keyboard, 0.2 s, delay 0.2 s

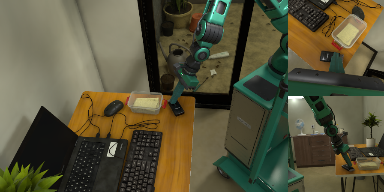R 31 940 842, -44 89 -16, -34 0 94, 0. Camera 977, -8 73 68, 99 11 0

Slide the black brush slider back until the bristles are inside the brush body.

> d2 f1 s6
